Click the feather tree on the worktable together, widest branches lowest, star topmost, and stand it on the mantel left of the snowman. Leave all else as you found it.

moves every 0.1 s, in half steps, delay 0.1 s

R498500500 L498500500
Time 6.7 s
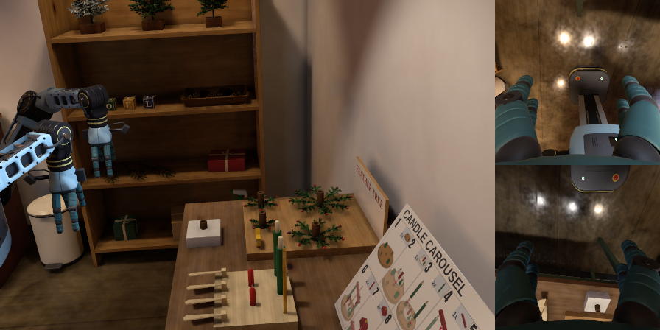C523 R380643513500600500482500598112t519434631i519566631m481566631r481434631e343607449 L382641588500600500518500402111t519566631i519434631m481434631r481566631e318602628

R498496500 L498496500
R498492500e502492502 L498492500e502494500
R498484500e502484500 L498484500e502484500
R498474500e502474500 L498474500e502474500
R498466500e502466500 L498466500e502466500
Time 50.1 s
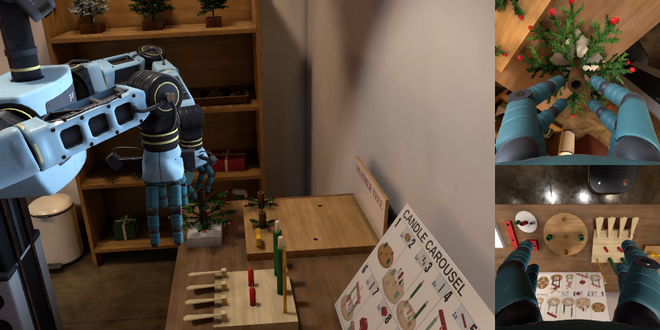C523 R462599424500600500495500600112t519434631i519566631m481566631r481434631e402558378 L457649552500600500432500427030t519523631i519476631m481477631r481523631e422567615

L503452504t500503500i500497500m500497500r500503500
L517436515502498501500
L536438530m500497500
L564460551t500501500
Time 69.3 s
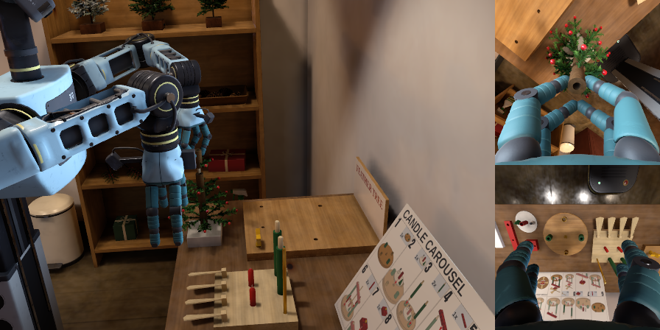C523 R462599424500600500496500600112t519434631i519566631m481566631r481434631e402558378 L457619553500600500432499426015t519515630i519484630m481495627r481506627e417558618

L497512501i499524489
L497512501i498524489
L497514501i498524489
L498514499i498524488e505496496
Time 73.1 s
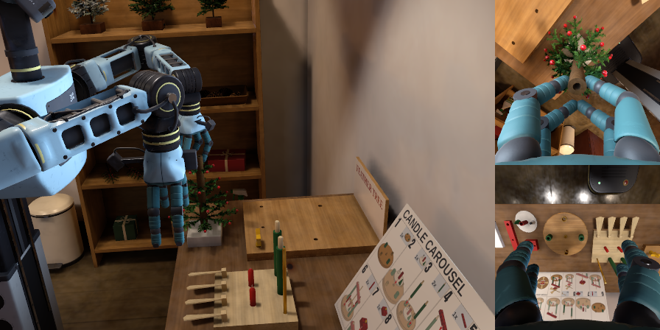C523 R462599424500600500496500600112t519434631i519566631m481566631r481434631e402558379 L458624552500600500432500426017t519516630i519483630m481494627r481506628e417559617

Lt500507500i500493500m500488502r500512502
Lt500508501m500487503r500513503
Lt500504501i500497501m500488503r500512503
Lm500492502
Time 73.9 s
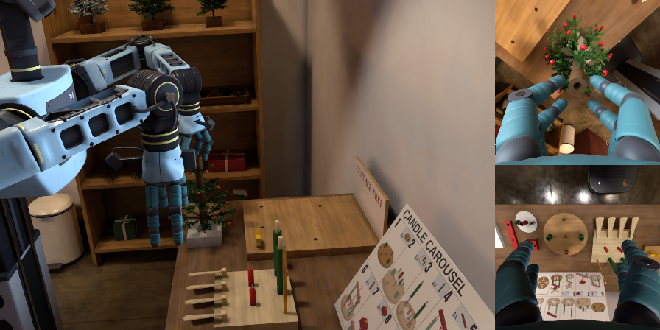C523 R462599424500600500495500600112t519434631i519566631m481566631r481434631e402558378 L457624552500600500432500426031t519524631i519476631m481477631r481523631e418559617

hold
L498478499t499501500i500499500m500498500r500502500
L501454498500502500500t499503500i500497500m500497500r500503500
L510434494500508500500
L525432486500516500500m500498500
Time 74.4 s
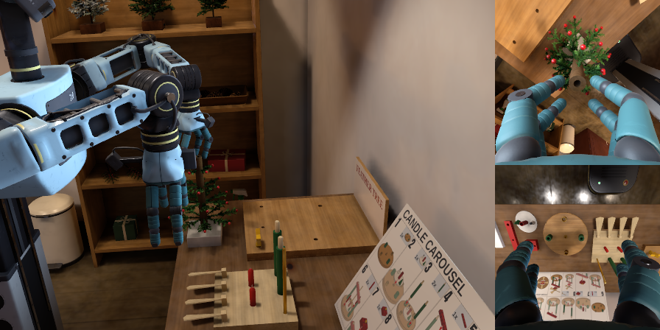C523 R462599424500600500496500600112t519434631i519566631m481566631r481434631e402558378 L457620552500600500432500427032t518524631i519476631m481476631r481524631e417558617

L549454476500526500500
L568482465500536500500m500499500r500501500
L578502459500542500500e558492445
L580510458499544497500t500501500i500499500m500499500r500501500e555494443
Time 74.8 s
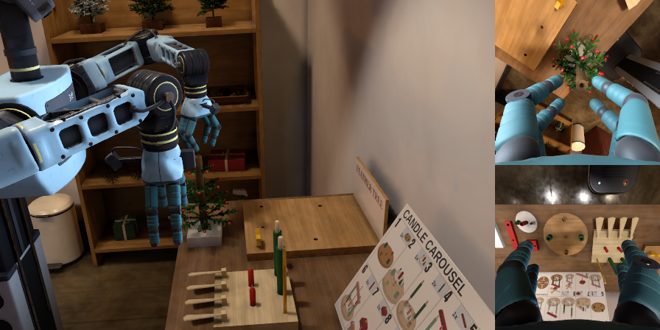C523 R461599424500600500496500600112t519434631i519566631m481566631r481434631e402558378 L465611548499600500422499437037t518527631i519474631m481474631r481526631e423554612

L578510457499544497500
L578510459499544497500m500499500r500501500
L578514459499544497500
L579524460499542497500i500499500m500499500r500501500
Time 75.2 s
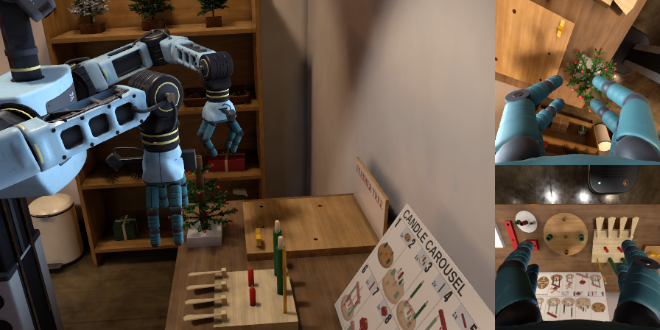C523 R462599424500600500495500600112t519434631i519566631m481566631r481434631e402558378 L480613541499600500408499460038t518527631i519473631m481473631r481527631e433554601

L579542460499542497500
L576562463499540497500
L560586471499534497500
L542606479500524496500
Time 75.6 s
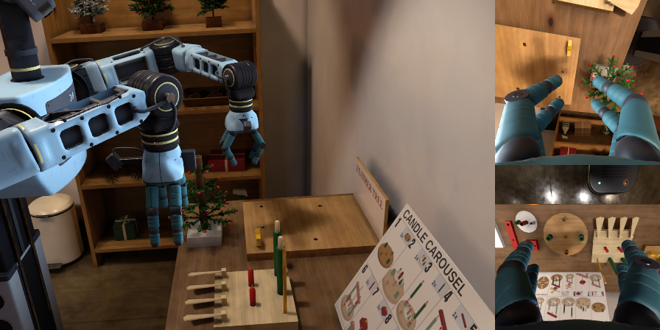C523 R462599424500600500496500600112t519434631i519566631m481566631r481434631e402558378 L494620533499600500401499485039t518527631i519472631m481472631r481527631e441559588

L521620490
L508624497499506497500
L499618502
L496608503
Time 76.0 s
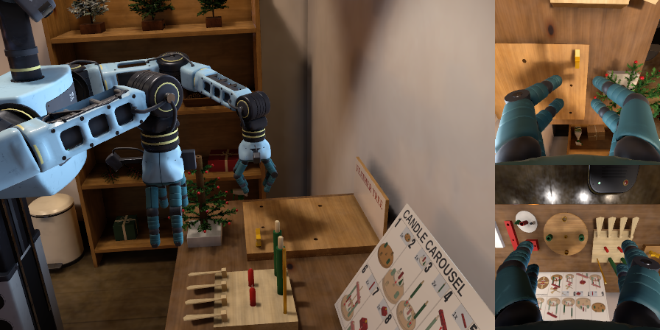C523 R462599424500600500495500600112t519434631i519566631m481566631r481434631e402558378 L500639530499600500400499496039t518527631i519472631m481472631r481528631e445569581

L496590503
L496568503501500498500
L496540503
hold
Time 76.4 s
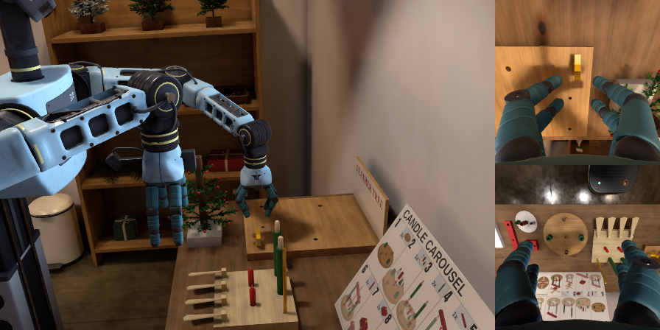C523 R462599424500600500496500600112t519434631i519566631m481566631r481434631e402558378 L500656530499600500400499497039t518527631i519472631m481472631r481528631e445577578

hold
hold
hold
hold
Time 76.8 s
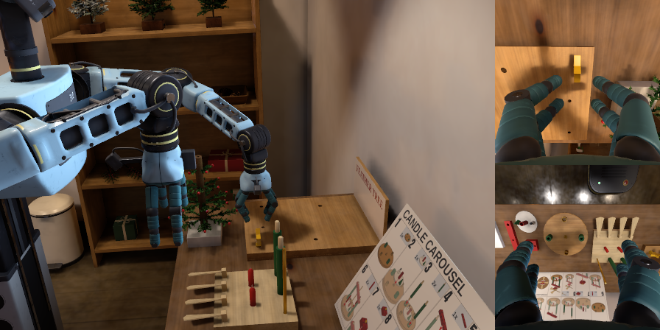C523 R462599424500600500496500600112t519434631i519566631m481566631r481434631e402558378 L500659530500600500400500497039t518527631i519472631m481472631r481528631e445579578

hold
L498498504
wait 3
L498518504t500499500i500503499m500503499r500498500
L498540504498498499500t500495499i500510498m500510498r500491498
L496558503t500496500i500505500m500505500r500496500
L497562501t500496500i500504500m500504500r500496500
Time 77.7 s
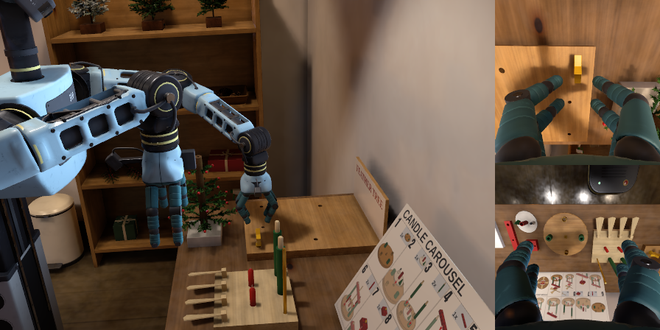C523 R462599424500600500495500600112t519434631i519566631m481566631r481434631e402558378 L500662531500600500400500496035t518526631i519475631m481475631r481526631e445580577

L497554501t500497501i500502501m500502501r500497501
L497540501t501500500i500501500m500501500r500499500
L496524503t500495499i500510498m500510498r500491498
Lt500497499i500504499m500504499r500496499
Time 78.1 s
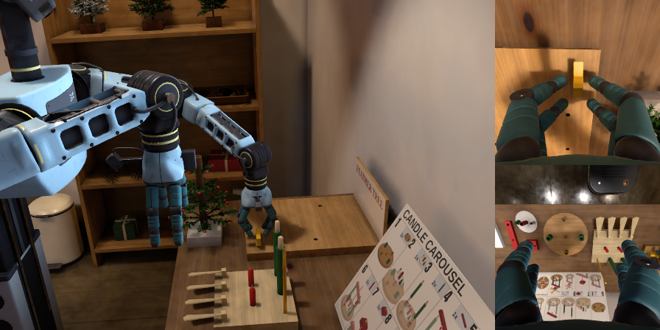C523 R462599424500600500496500600112t519434631i519566631m481566631r481434631e402558378 L500672530500600499400500496027t518522631i519479631m481479631r481521631e445586574

Lt500491497i500512496m500512496r500488496
Lt500500501i500500501m500500501r500500501
Lt500496499i500507498m500507498r500494498
Lt500500502i500500503m500499503r500501503
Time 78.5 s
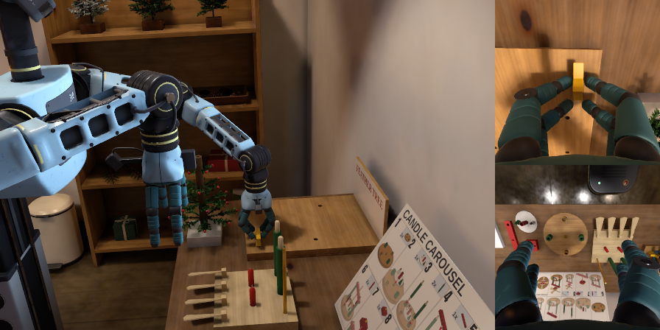C523 R462599424500600500496500600112t519434631i519566631m481566631r481434631e402558378 L500673531500600499400500496012t518516629i519487629m481488629r481513628e444587574

Lt500498501i500501502m500501502r500499502
Lt500498501i500501502m500500502
Lt500496501i500503501m500503501r500497501
Lt500496500i500505500m500505500r500496500
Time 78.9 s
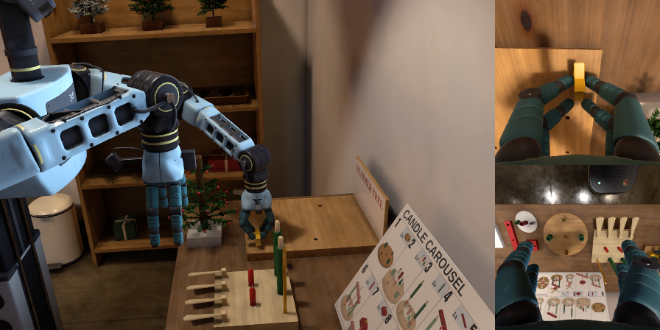C523 R462599424500600500496500600112t519434631i519566631m481566631r481434631e402558378 L500673531500600499400500496011t518515631i519488631m481488631r481513631e444586574

Lt500501500i500501500m500505500r500495500
Li500500499m500505500r500495500
Lm500505500r500495500
Lr500495500
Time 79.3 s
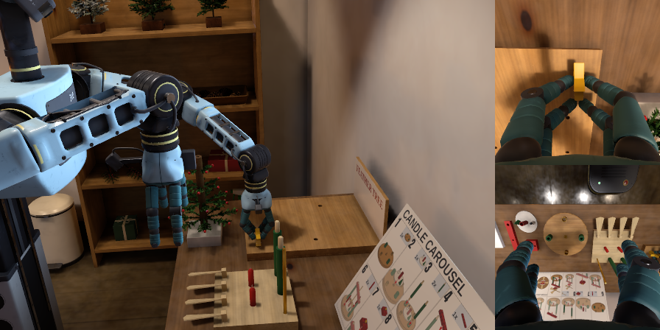C523 R462599424500600500495500600112t519434631i519566631m481566631r481434631e402558378 L500673531500600499400500496010t518515631i519488632m481492631r481509631e444586574

Lt500493498i500511496m500508496r500492496
Lt500487495i500520491m500517490r500484491
Lt500483493i500525487m500523485r500478486
Lm500522486
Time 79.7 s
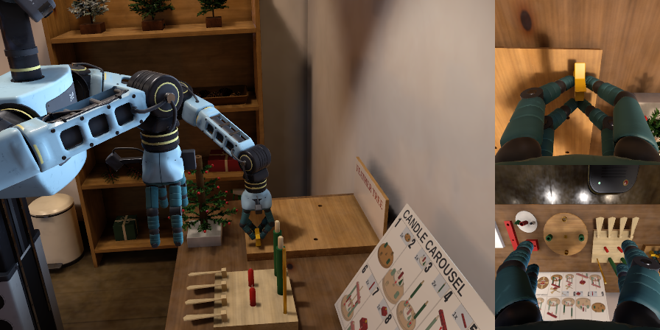C523 R462599424500600500496500600112t519434631i519566631m481566631r481434631e402558378 L500673531500600499400500496007t518514631i519491630m481495631r481506631e444586574

hold
Lm500521487
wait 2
L497480501
L497458501e504472509
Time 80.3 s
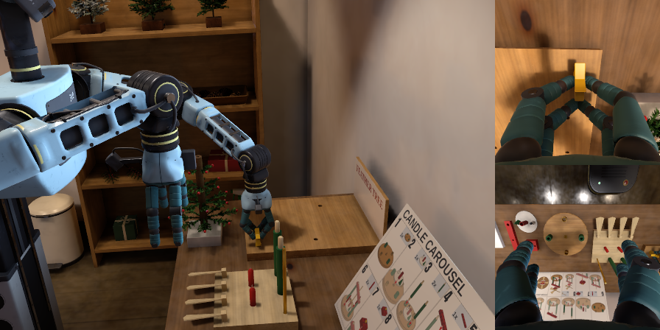C523 R462599424500600500496500600112t519434631i519566631m481566631r481434631e402558378 L500673530500600499400500496006t518513630i519491630m481496630r481506630e444586574

L497430501
L496410503
L496392503
L499380502
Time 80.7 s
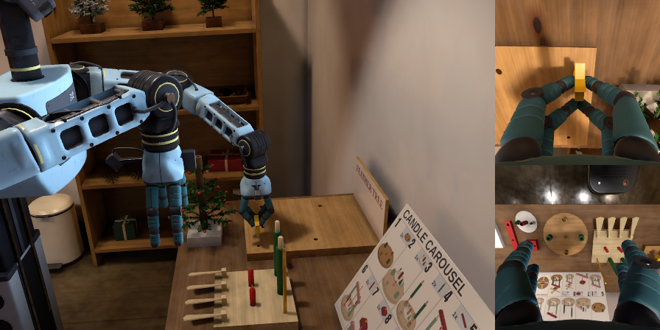C523 R462599424500600500495500600112t519434631i519566631m481566631r481434631e402558378 L500660530501600499400501496006t518513630i519491630m481496630r481506630e445580577

L497372501
L497370501
L496370503
L494370503
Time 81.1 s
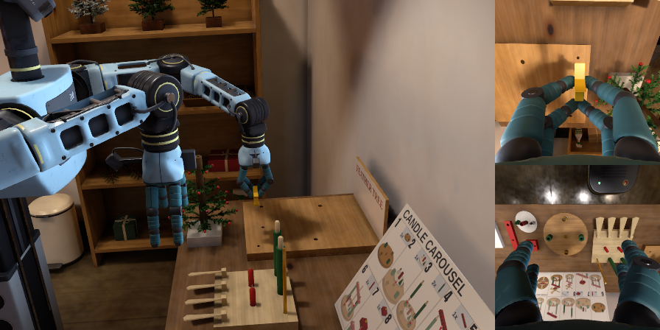C523 R462599424500600500496500600112t519434631i519566631m481566631r481434631e402558378 L500638530501600499400501496006t518513630i519491630m481496630r481506630e444569582

L484372510
L471376517e481438524
L451386529e473442540
L431402541502502501500
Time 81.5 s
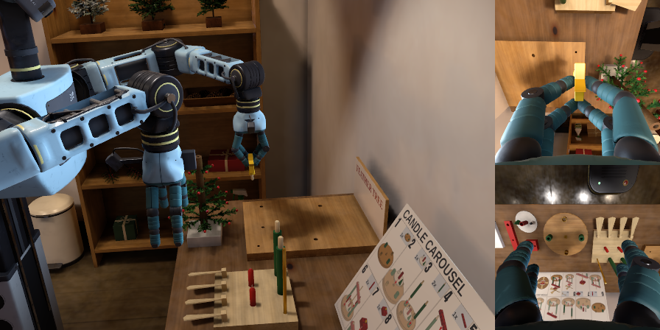C523 R462599424500600500495500600112t519434631i519566631m481566631r481434631e402558378 L497615532501600499400501496006t518513630i519491630m481496630r481506630e442559586

L412432553
L400458563
L392482565501502503500
L389498566501504503500
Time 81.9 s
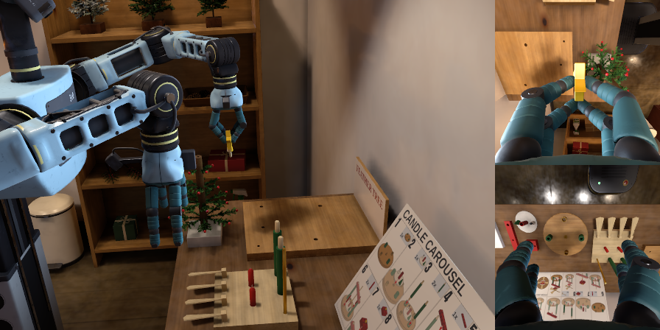C523 R462599424500600500496500600112t519434631i519566631m481566631r481434631e402558378 L482604541502600500400502497006t518513630i519491630m481496630r481506630e434552599

L396506561
L409508554
L432514539501502503500
L455520526
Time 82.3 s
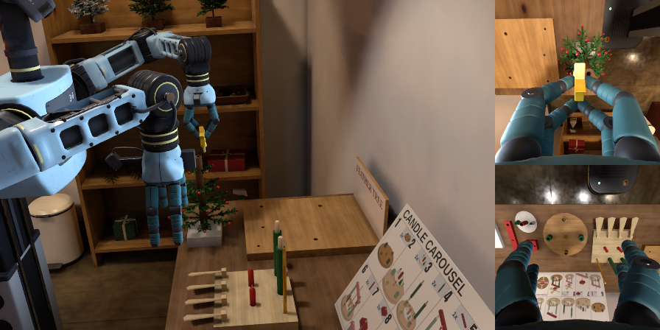C523 R461599424500600500496500600112t519434631i519566631m481566631r481434631e402558378 L464604551502600500400502499006t518513630i519491630m481496630r481506630e421554613

L477516515
L490508506
hold
hold
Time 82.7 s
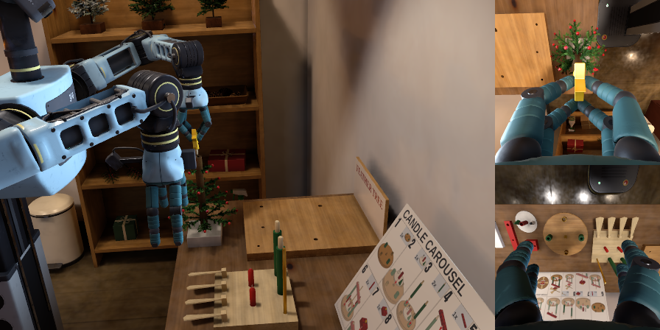C523 R462599424500600500496500600112t519434631i519566631m481566631r481434631e402558378 L460607554501600500400501499006t518513630i519491630m481496630r481506630e417556617

hold
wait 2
L499504502499500502500
L501508503
L501512503
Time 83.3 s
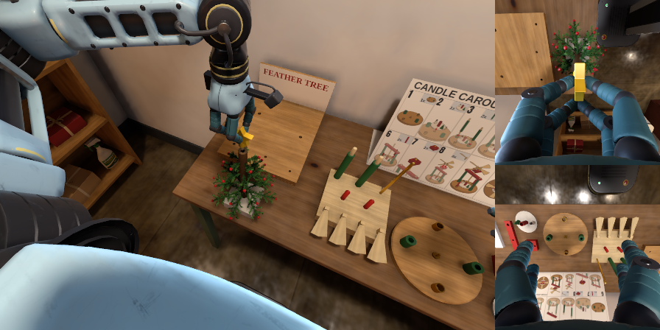C556 R606578267500600500410500544112t519434631i519566631m481566631r481434631e618537193 L492586328500600500453500412006t518513630i519491630m481496630r481506630e416535320

L498512500
L496512498e500500500
L498512496e498498500
L498512498
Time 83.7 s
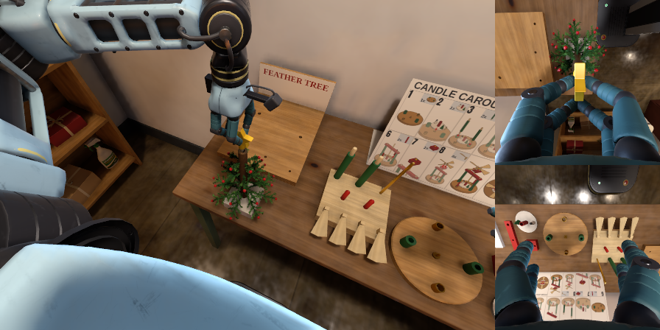C556 R606578267500600500410500544112t519434631i519566631m481566631r481434631e618537193 L492588328500600500453499412006t518513630i519491630m481496630r481506630e416536320

L498512498
L498514498
L498514498
L498512498
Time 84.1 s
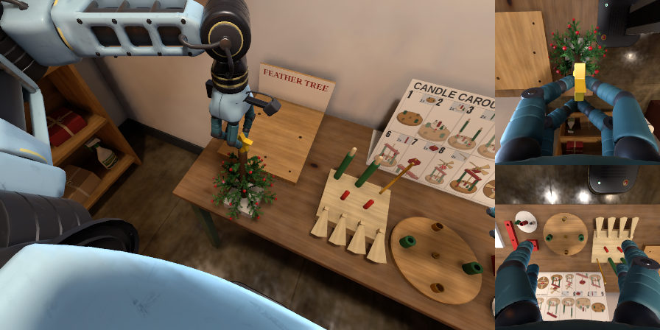C556 R606579267500600500410500544112t519434631i519566631m481566631r481434631e618537193 L492591328500600500453499412006t518513630i519491630m481496630r481506630e415536320

L498510498
L498498498
hold
hold
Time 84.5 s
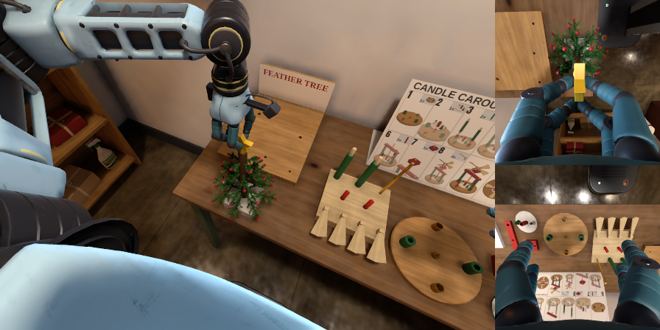C556 R606579267500600500410500544112t519434631i519566631m481566631r481434631e618537193 L492592328500600500453500412006t518513630i519491630m481496630r481506630e415537320

hold
hold
hold
L498502498t500480490i500531481m500528480r500472481
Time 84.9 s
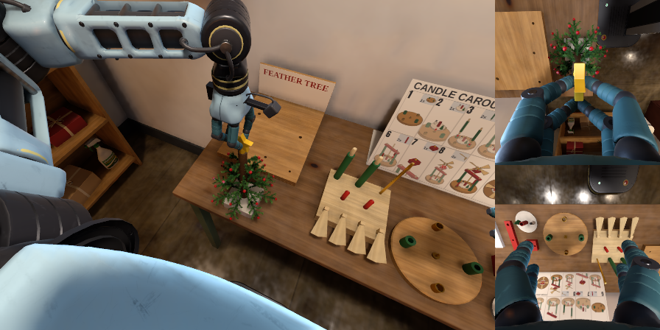C556 R606579267500600500410500544112t519434631i519566631m481566631r481434631e618537193 L492592328500600500453500412006t518513630i519491630m481496630r481506630e415537320

L498506498t500471481i500542465m500539464r500461465
L498512498t500469479i500544461m500541460r500459461
L496514498
L496514498t500470481i500544460
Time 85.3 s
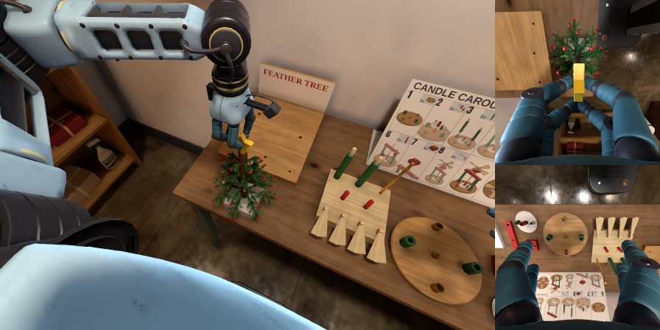C556 R606579267500600500410500544112t519434631i519566631m481566631r481434631e618537193 L492593328500600500453500412004t518512629i519491630m481496630r481505630e416537320

hold
L496514498
hold
L496516498
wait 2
L498500500500500500500t500472483i500541466m500538465r500462466
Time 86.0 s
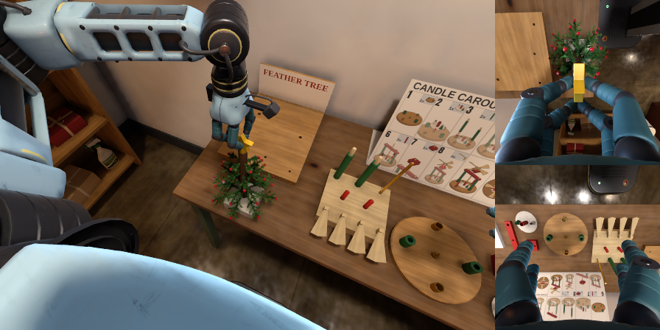C556 R606579268500600500410500544112t519434631i519566631m481566631r481434631e618537194 L492593329501600500453500412004t518512629i519491630m481496630r481505630e415537321

L498500500500500502500t500476486i500538472m500535471r500465472e508528508
Lt500478488i500535476m500532475r500468476e506546510
Lt500480490i500532479m500529479r500471479e510564512
Lt500481491i500530481m500528481r500473481e508564510
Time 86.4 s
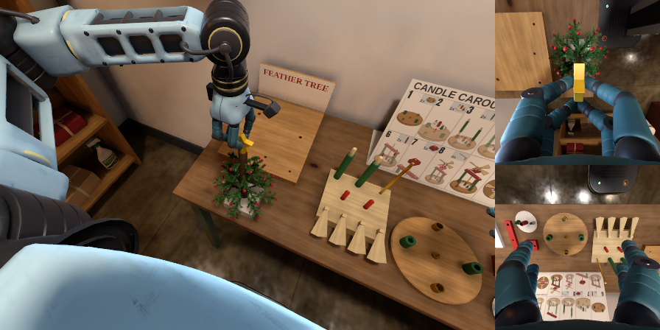C556 R606579268500600500410500544112t519434631i519566631m481566631r481434631e618537193 L492592329501600500453500412005t518512629i519491630m481496630r481505630e415541321

Re500496502 Lt500482492i500529483m500526482r500474483e512568508
Li500528483m500526483r500475483e512568504
Lt500483492i500528484m500525483r500475484e516572502
Lt500488495i500519490m500517490r500483490e518566500
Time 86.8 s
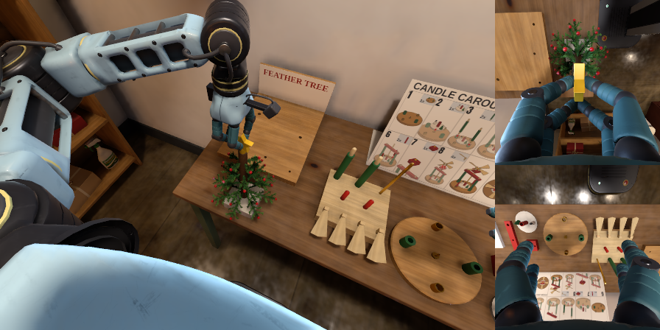C556 R606579267500600500410500544112t519434631i519566631m481566631r481434631e618537193 L492593329501600500453500412005t518513630i519491630m481496630r481506630e417553322

L496500496t500497499i500505498m500504498r500496498
L496498494500500500500t500502500i500498500m500498500r500501500
L496498496498500498500t500504500i500497500m500497500r500503500
L496500496496500494500t500507500i500492500m500492500r500509500
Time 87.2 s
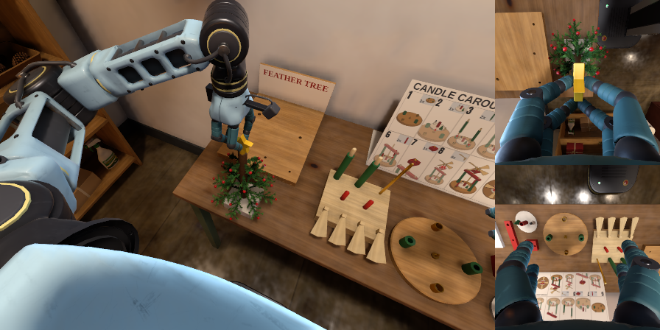C556 R606579267500600500410500544112t519434631i519566631m481566631r481434631e618537193 L492593328501600499453500412009t518514630i519489631m481494631r481507630e418561322

L496500498496500490500t500513500i500486499m500484500r500515500
L496502498494500486500t500508501i500485500m500484501r500514501
L494504500488500478500t500504501i500492500
L494506500484500470500i500498500m500494500r500505500
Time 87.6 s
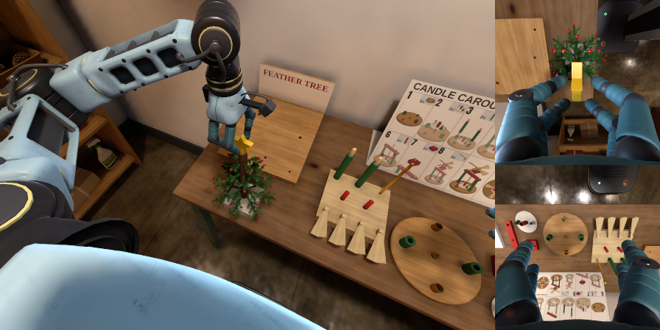C556 R606579267500600500410500544112t519434631i519566631m481566631r481434631e618537193 L492593328507600496453500412033t518525630i519476631m481480631r481520631e416561320

L494506502481500464500
L494508500479500460500i500501500
L494508500479500460500r500501500
L496508500479500460500
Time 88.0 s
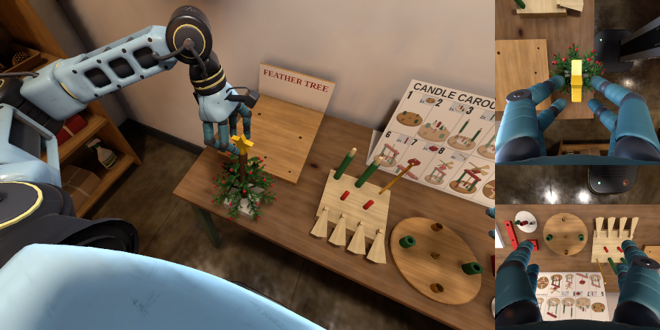C556 R606579267500600500410500544112t519434631i519566631m481566631r481434631e618537193 L491594328529594484453499412032t518524631i519475631m481476631r481523631e406561314

L498508500479500462500
L498508500479500462500
L498508500479500460500
L498508498479498460500
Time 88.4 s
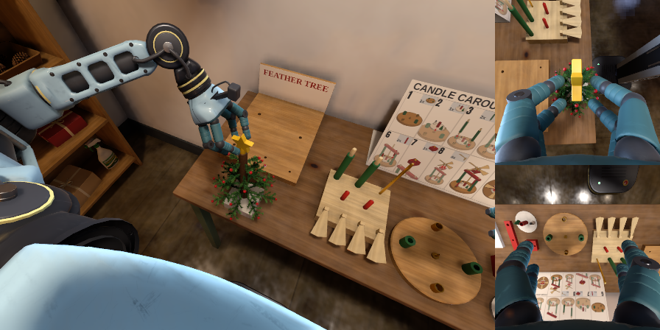C556 R606579267500600500410500544112t519434631i519566631m481566631r481434631e618537193 L492596328550582472452499412032t518524631i519476631m481476631r481524631e398560308

L498508498479498462500
L500508498481500462500
L500510498481500462500
L502510498479500462500e494518488
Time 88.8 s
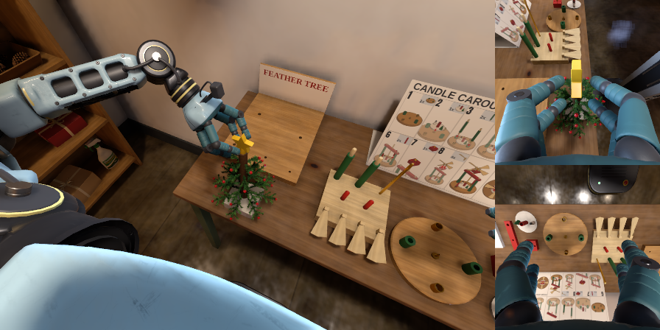C556 R606579268500600500410500544112t519434631i519566631m481566631r481434631e619537193 L492597328568564463453500412032t518524631i519476631m481476631r481524631e394559303

L506508496481500462500e500548486
L506506496481500462500e510598474
L502506496481500462500e519626462
L498508498479498462500e531636451
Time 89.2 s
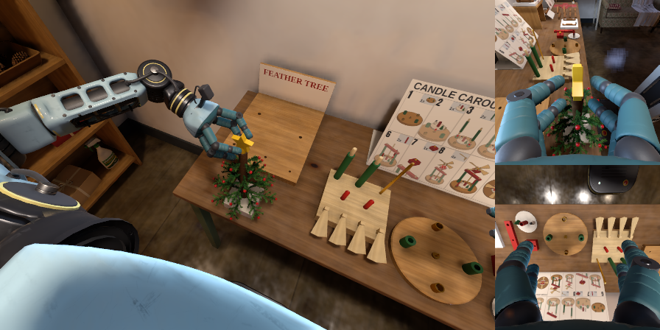C556 R606579267500600500410500544112t519434631i519566631m481566631r481434631e618537193 L494597327580541456452500412032t518524631i519476631m481476631r481524631e393566300

L498510496479498462500e547632447
L502510494477498462500e561626445
L504508494477500462500e575616447
L506508494479500464500e579600453
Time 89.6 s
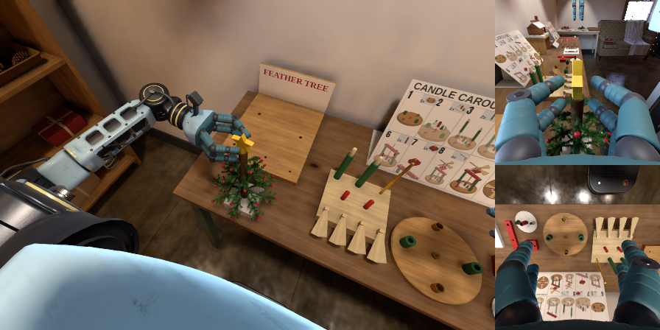C556 R606579268500600500410500544112t519434631i519566631m481566631r481434631e619537193 L494598327587515454453500412032t518524631i519476631m481476631r481524631e400590291

L506504494488500476500e559564469
L504502496494500488500
hold
Lt500495500i500504500m500505500r500495500
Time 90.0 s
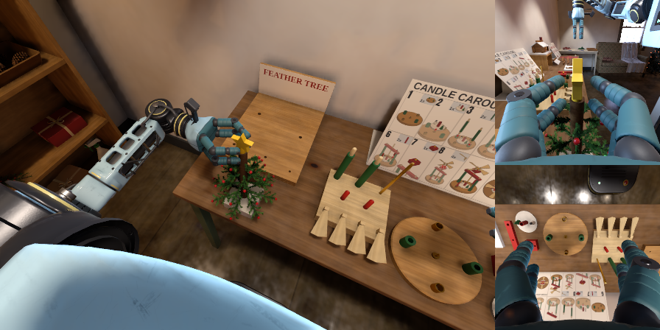C556 R606579268500600500410500544112t519434631i519566631m481566631r481434631e618537193 L494599327589500453453500411032t518524631i519476631m481476631r481524631e410603284

hold
Lt500495500i500504500
Lt500495500i500504500m500505500r500495500
Lt500495500i500504500m500505500r500495500
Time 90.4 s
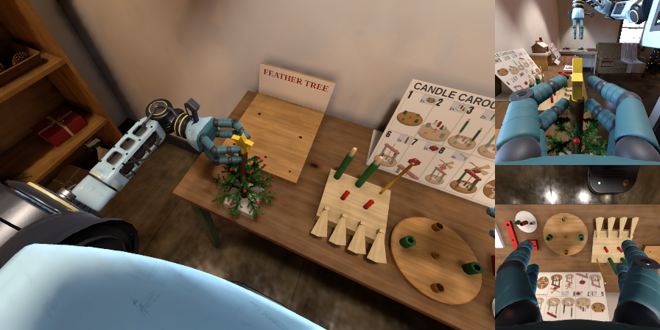C556 R606579268500600500410500544112t519434631i519566631m481566631r481434631e618537193 L495599327588500453453500412023t518519631i519479631m481481631r481519631e411603284

Lt500495500i500504500
Lt500495500i500504500m500499500r500501500
Lt500495500i500504500m500499500r500501500
Lt500495500i500504500
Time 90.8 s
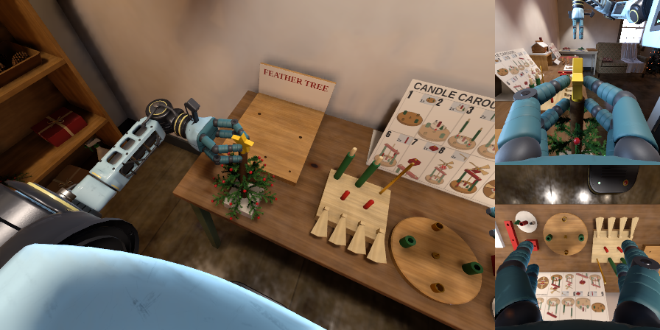C556 R606579268500600500410500544112t519434631i519566631m481566631r481434631e618537193 L495599327588500453453500412013t518513631i519484631m481482631r481518631e411603284

Lt501500500i500504501
Lt500501500i500504501
Lt500495498i500505498m500507498r500493498
Lt500487494i500514493m500517493r500483493
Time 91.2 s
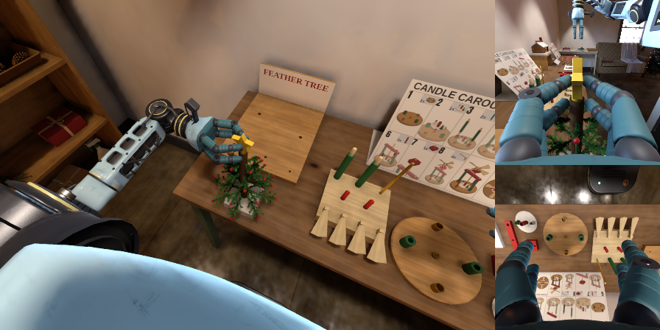C556 R606579268500600500410500544112t519434631i519566631m481566631r481434631e618537193 L495599327588500453453500412010t519513631i519487632m481481631r481518631e411603284

Lt500481491i500522487m500526488r500475488
Lt500482491i500524486m500527487r500474487
Lr500475488
Lr500476488
Li500523487
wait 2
L498482498e508506500
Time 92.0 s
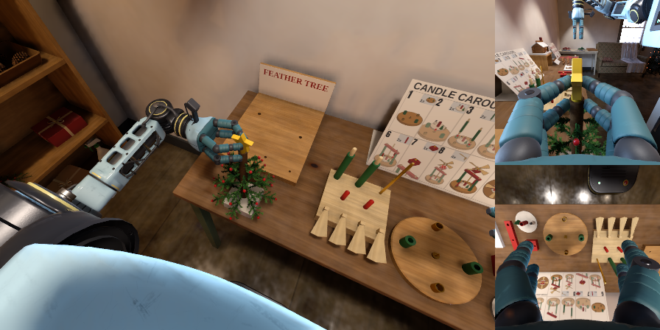C556 R606579268500600500410500544112t519434631i519566631m481566631r481434631e618537193 L495599327588500453453500412006t519510630i519488630m481484631r481515630e411603284

L498462500e514510498
L498436506500492500500e508506498
L496422516500482500500
L494426526500472500500
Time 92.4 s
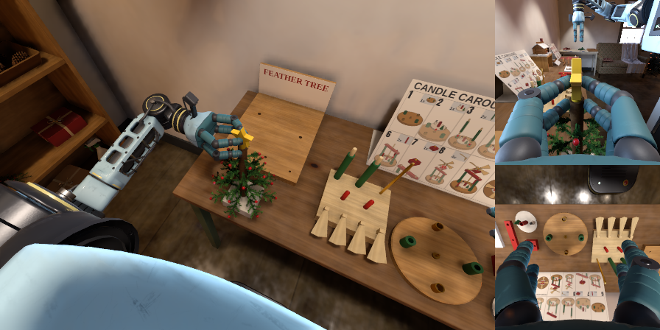C556 R606579267500600500410500544112t519434631i519566631m481566631r481434631e618537193 L495593327589500454454499411006t518510630i519488630m481484631r481515630e412604284

L493442534500464498500
L493460540500458498500
L493472542500456498500
L493484544500456500500
